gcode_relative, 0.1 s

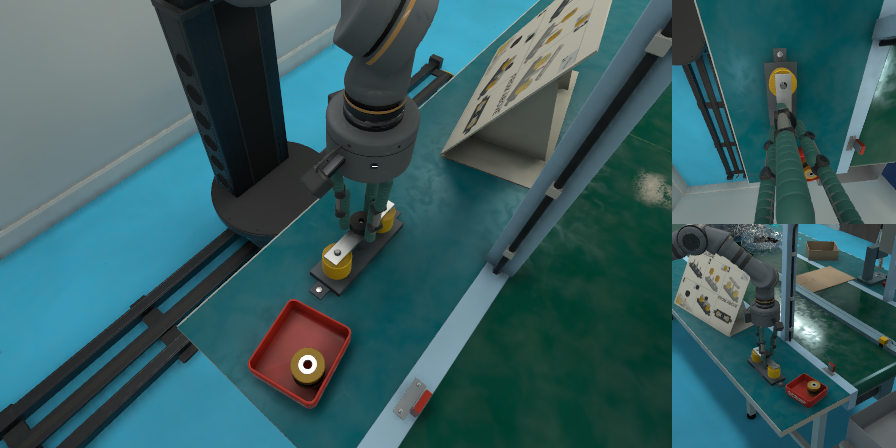R 560 -283 831, 0 0 -100, 76 65 0, 33. Camera 742 -566 1299, -36 45 -82, 77 64 1

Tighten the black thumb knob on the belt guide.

G91 G1 X0.6 Y0.2 Z0.0 A0.0 B0.0 C1.9 S43.8
